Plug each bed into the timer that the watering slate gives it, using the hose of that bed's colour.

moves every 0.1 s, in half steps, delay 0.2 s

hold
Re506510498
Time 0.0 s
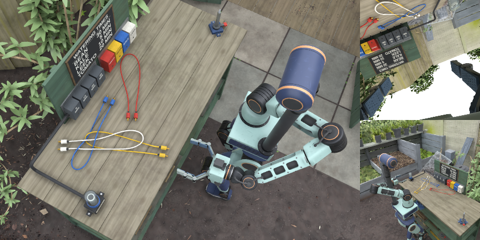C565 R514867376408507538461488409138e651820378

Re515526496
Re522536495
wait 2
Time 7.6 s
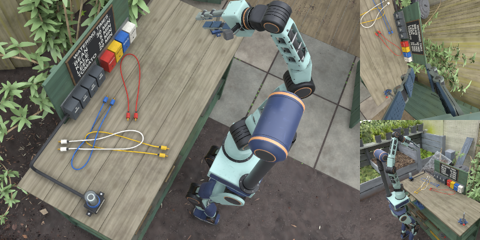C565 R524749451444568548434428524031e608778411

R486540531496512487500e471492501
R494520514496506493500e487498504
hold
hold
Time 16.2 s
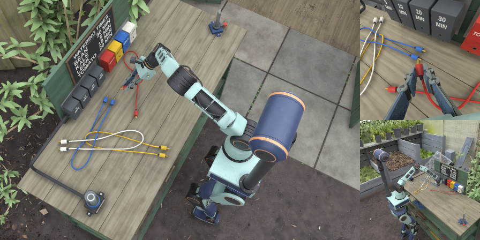C565 R447921489439578484475500597018e510815432

R491510549502562499500e489498463
R484514553502558499500
R477518554502548499500
R471520545500530500500
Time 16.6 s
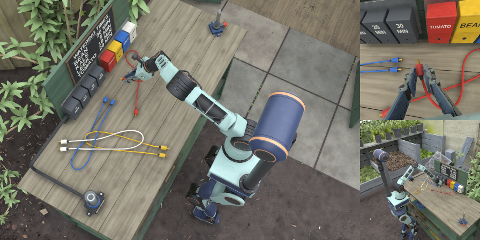C565 R446922500439578514523500597018e508813424

R470518530
R481510516
R492502506
hold
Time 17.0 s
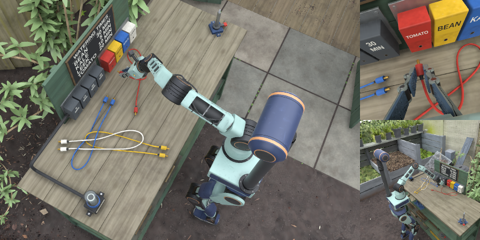C565 R441926510445578528545500589018e504819424

R500500500
R500500500500502500500
hold
R500500500
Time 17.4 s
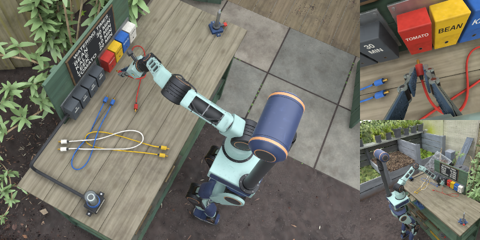C565 R440926511444578528545500589018e504820425

R499500503
R497498508
R495496516
R491496522500502500500
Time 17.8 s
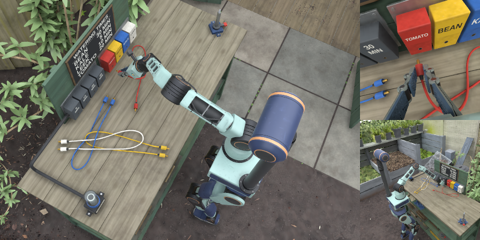C565 R440926511444578529546500589018e504820424

R486496522
R484498517
R486498512
R488498508
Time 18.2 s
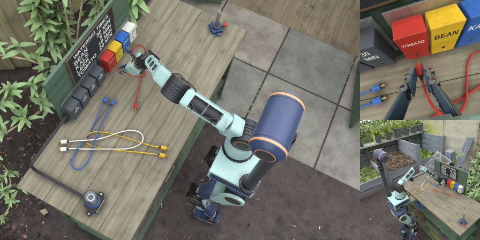C565 R438926515445578529546500589018e503822427

R489500505
R489502505
R487500506
R484498508
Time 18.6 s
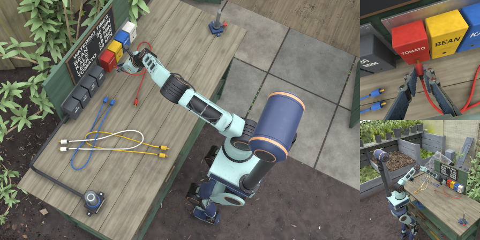C565 R435925517445578529547500589018e503824428

R478498509502500504500
R468498511503500505500
R461496512504500507500
R456496515504500509500
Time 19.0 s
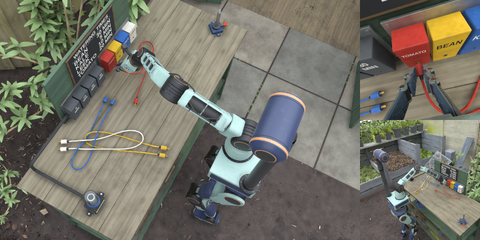C565 R433926518445578529546500589018e502826429

R453494514505500511500
R459494511
R461494511
R470494508503500505500e495508498
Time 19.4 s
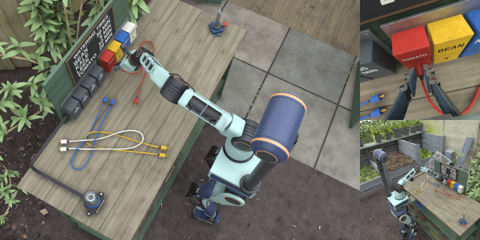C565 R431926519444578529547500588018e502828430

R482496504502500504500
R492498502501500502500
R502498499502500499500
R502498499
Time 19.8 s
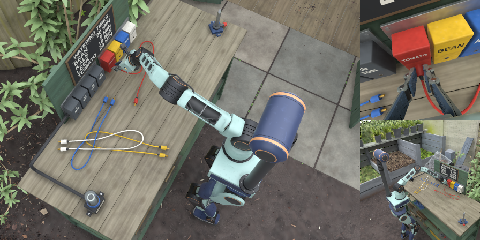C565 R431926519445578529547500588018e501828429

R502498499
hold
hold
R502498499499500498513
hold
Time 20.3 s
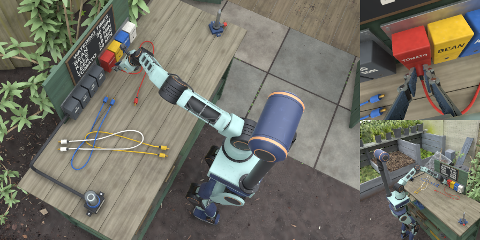C565 R431926519445578529547500588018e501827429

R504498498500500500500
R502500499
R504494498
R508482494
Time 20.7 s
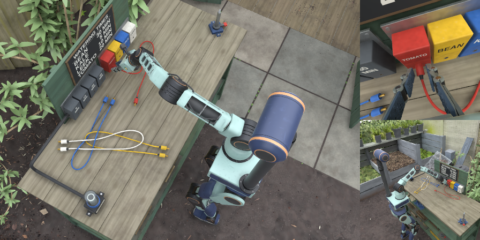C565 R432925519445579529547500588031e502827428

R513468480
R513458463499502498500
R502460445496514497500
R488470430492530493500e483484406
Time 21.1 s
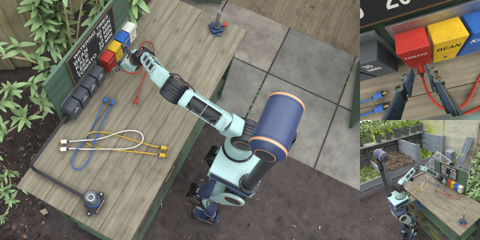C565 R433922517445578529547500588031e503823426

R476486425492544488500e465518384
R471496427495552489500e460548377
R469500433496554493500e460574382
R469502433499554494500
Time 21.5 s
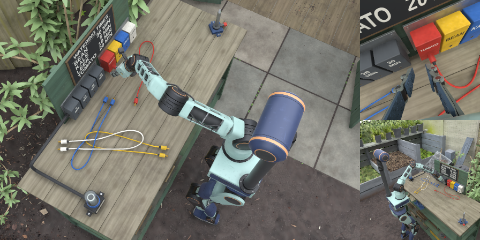C565 R432915503456582536564501577031e500819408

R468504431503556496500
R469506433506556499500
R469508433509556500500
R470510435513554503500
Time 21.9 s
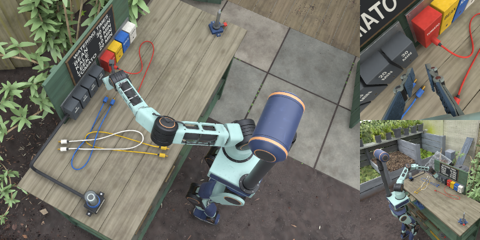C565 R425915488477584549589498546031e493836385

R472516438515552504500
R472528443516548505500
R476544456514538506500
R484558477509524505500
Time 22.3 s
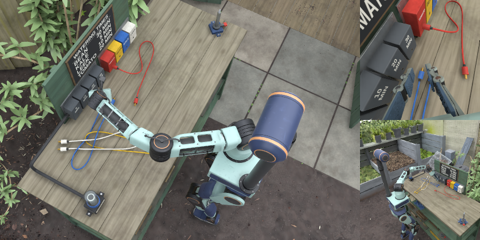C565 R418917473499579561600497506031e491856378

R493554495504512503500
R497542504
R498524505
hold
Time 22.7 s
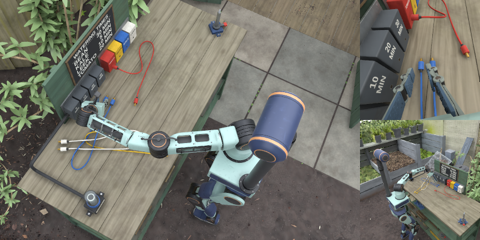C565 R415928467510574567599499486031e489868387

R498502501
hold
R500500500
R503502505
R503506514
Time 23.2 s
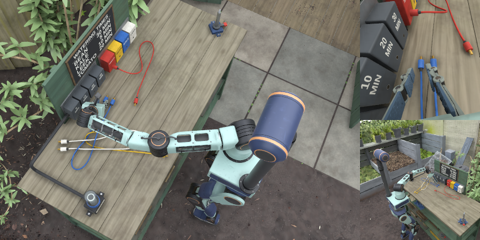C565 R415931467510574566599500486031e489870388

R504516522
R504526527
R506532526e500522518
R504536522e501528520
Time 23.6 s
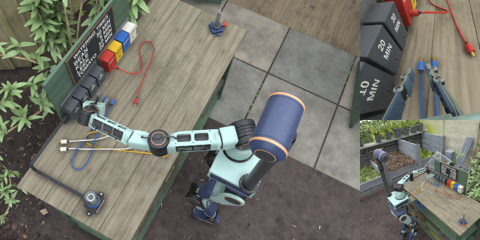C565 R415933470510574566599500486031e489870390

R502532517
R501526511
R501516506
hold
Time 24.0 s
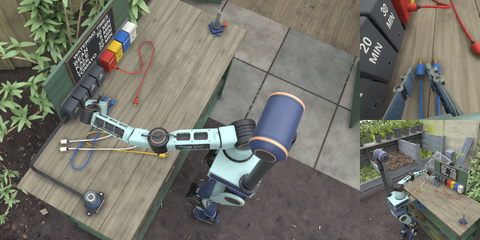C565 R416940475510574566599500486031e489875394

hold
R500498500500500500469
hold
R500500500
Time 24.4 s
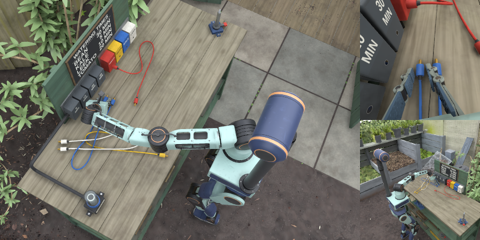C565 R416942476510574566599500486031e489876395

hold
hold
hold
hold
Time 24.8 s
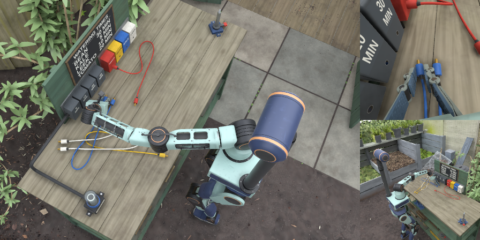C565 R416942476510574566599500486019e489876395

hold
hold
hold
R501486497
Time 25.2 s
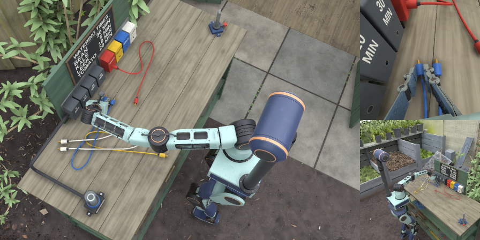C565 R416942476510574566599500486018e489876395

R503470496
R500448491500494500500
R500438487500484500500
R500432478500468500500
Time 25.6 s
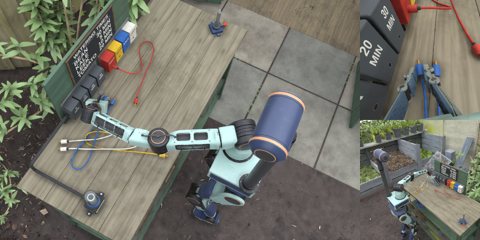C565 R417938476509574566599500486018e489875393

R498434470500454500500
R497444462502448499500e527436400
R495454458502446499500e530428421
R492466448502444499500
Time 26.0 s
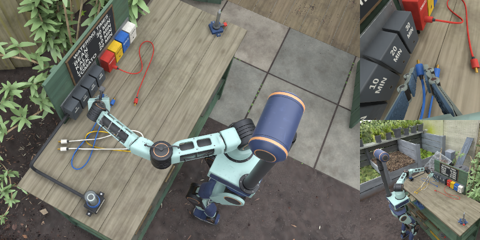C565 R416923470490575566599501514018e492863373

R491476440501444497500
R489490436499446498500
R487502437499446498500
R486508444499450498500
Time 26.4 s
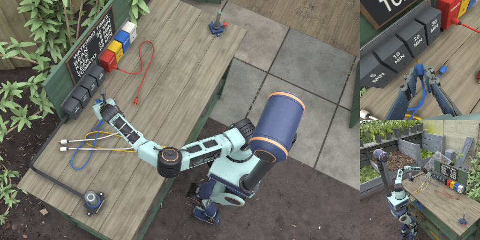C565 R414917458464574557584500554018e499844359

R485510452499456498500e519392589
R481514458499460498500e516408615
R473524464499466498500
R468528471497472499500
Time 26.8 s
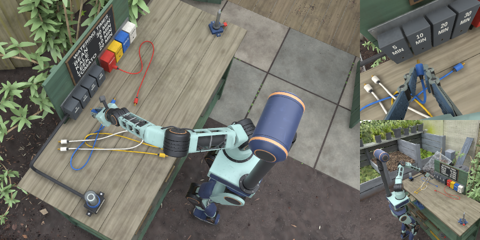C565 R411919446447574541561499579018e505819370

R465528479498480501500
R469520495
R481520498
R488512499
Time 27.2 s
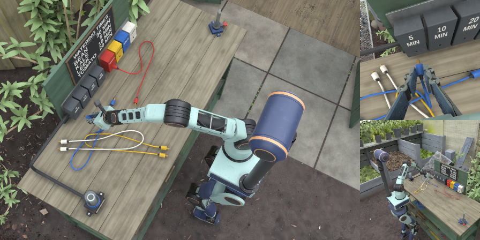C565 R405924442441574531546500589018e505811394

hold
hold
R496498504500498500500
R492498511
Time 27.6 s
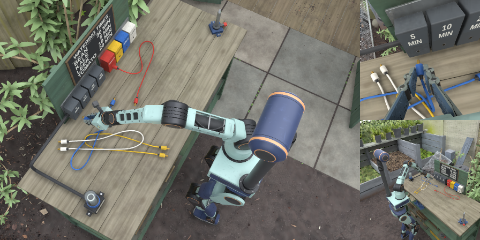C565 R403926442441574531546500589018e503814395

R489498514
R487496513
R487498511
R488500508
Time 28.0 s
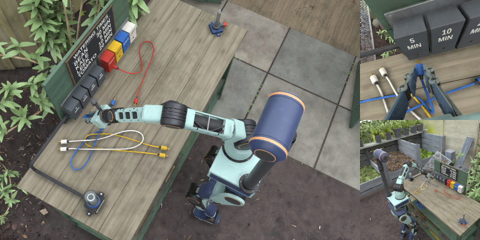C565 R401926444440574530545500589018e502815395

R487498506
R489498505
R488500504
R487500506
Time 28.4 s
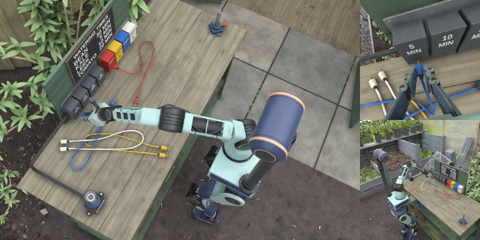C565 R398926446440574530545500589018e500818392

R485500510
R480498514502500504500
R471498523504502504500
R467496528505502506500
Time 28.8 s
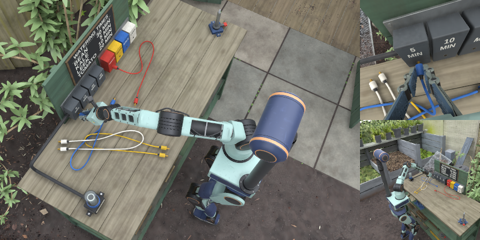C565 R396926447441575530545500589018e499821390

R464494531506504508500
R461492535505504511500
R467492532
R468492531
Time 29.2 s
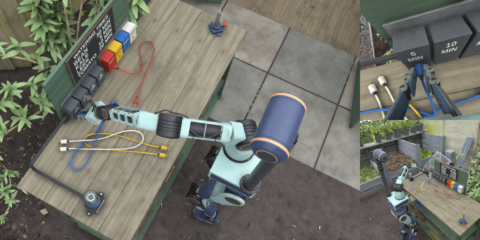C565 R394926448441575530545500589018e497824389

R477494522505502506500
R486496512504500505500
R494498505503500501500
R502498499502500499500
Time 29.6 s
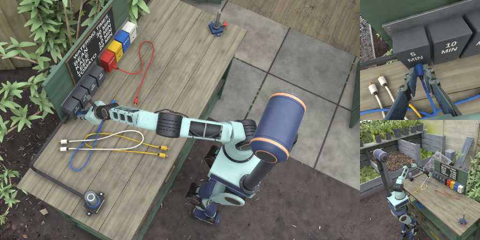C565 R394926448440574530545501589018e497824390

R504500498500500500500
hold
hold
R504500498500500500513
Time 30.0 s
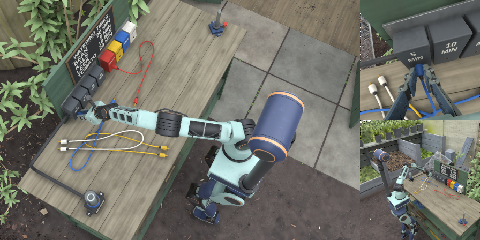C565 R394926448441575530545500589018e498823390

hold
hold
R500498500
R500498500
